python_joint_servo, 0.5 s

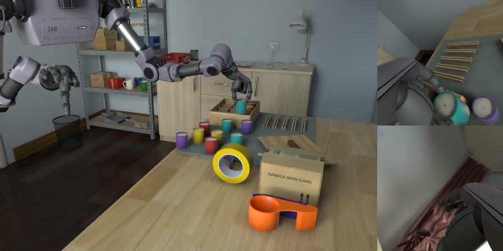R joints -17 9 140 146 36 -149, 475 -245 296, 80 -29 -53, 53 -7 84, 96, tips 15 -12 123, 26 105 124, 5 106 125, -16 106 122, -40 102 103. L joints 30 13 73 -22 -87 64, 576 474 146, 0 0 -100, -33 -94 0, 25, tips 14 -19 124, 23 -73 125, 5 -45 63, -12 -42 56, -28 -39 52. Torso joints 459. Base. Camera 1226 -632 496, -61 71 -35, 76 65 -2
right.servo_j([-0.298, 0.161, 2.450, 2.549, 0.628, -2.603])
right.gripper.move(0.096)
right.move_thumb(0.015, -0.012, 0.123)
right.move_index(0.026, 0.105, 0.124)
right.move_middle(0.005, 0.106, 0.125)
right.move_ring(-0.016, 0.106, 0.122)
right.move_little(-0.040, 0.102, 0.103)
left.servo_j([0.519, 0.231, 1.274, -0.379, -1.523, 1.114])
left.gripper.move(0.025)
left.move_thumb(0.014, -0.019, 0.124)
left.move_index(0.023, -0.073, 0.125)
left.move_middle(0.005, -0.045, 0.063)
left.move_ring(-0.012, -0.042, 0.056)
left.move_little(-0.028, -0.039, 0.052)
torso.move(0.459)
base.move(0.000, 0.000, 0.000)

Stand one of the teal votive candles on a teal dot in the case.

right.servo_j([-0.299, 0.157, 2.449, 2.546, 0.626, -2.604])
left.servo_j([0.303, 0.530, 1.460, -0.074, -1.513, 1.135])
left.gripper.move(0.010)
left.move_thumb(0.016, -0.038, 0.120)
left.move_index(0.021, -0.055, 0.120)
left.move_ring(-0.012, -0.043, 0.056)
left.move_little(-0.027, -0.039, 0.052)
